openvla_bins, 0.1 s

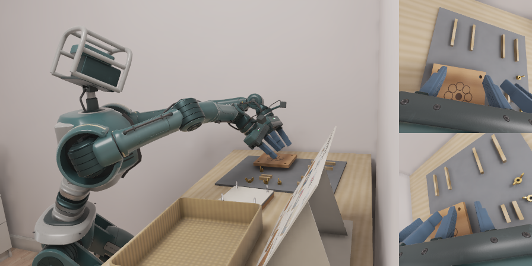R 282 69 1381, 73 68 7, -45 56 -69, 36. L 337 43 1468, 52 82 -24, -53 9 -84, 70. Base. Camera 493, -9 -97 -22

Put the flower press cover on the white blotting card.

128 128 128 128 128 128 83 128 128 128 128 128 128 163 127 129 133
